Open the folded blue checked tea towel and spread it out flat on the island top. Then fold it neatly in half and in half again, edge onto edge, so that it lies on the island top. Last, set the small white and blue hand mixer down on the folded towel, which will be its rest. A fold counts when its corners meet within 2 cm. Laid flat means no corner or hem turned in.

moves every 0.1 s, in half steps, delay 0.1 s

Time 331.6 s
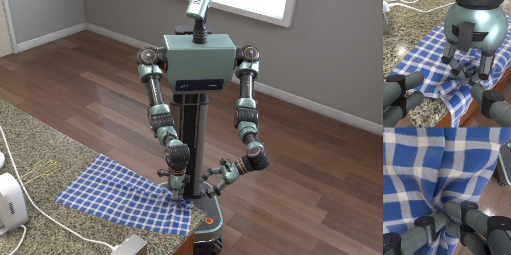C534 R504782535501600505522495597000t500491645i512504646m488503647e485743607 L529760529415550484481500598049t500534645i512467647m488467647e576737618

Rt500508496i500494497m500493496
R499500503t500497499i500506500m500505499
R498502501t500481501i500521501m500523501
R496502497500502500500t500474501i500526501m500529500
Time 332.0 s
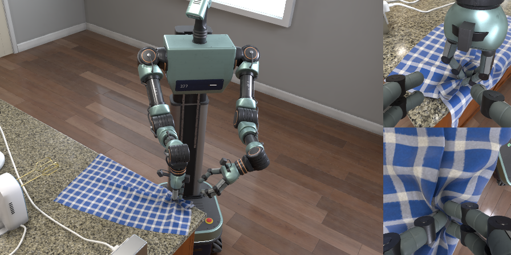C534 R504782535501600505522495597000t500491644i512505646m488504646e485743607 L529760529415550484481500598049t500534645i512467647m488467647e576737618

R496498491499504498500t500475501i500523500m500523500
R495498489499504498500t500482500i500517500m500517499
R495498489500504500500t500487500
R496498491500504500500t500491500m500505500
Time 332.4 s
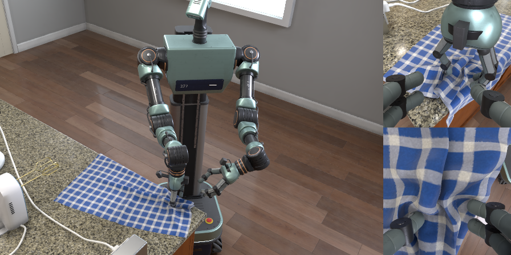C534 R503782533502600505524495597050t500464645i512531647m488532647e484742605 L529760529415550484481500598049t500534645i512467647m488467647e576737618

R496498491498504501500
R495498489498504501500t500496500
R495498489498504501500t500504500i500497500m500497500
R495498489500504500500t500510499i500493499m500494499
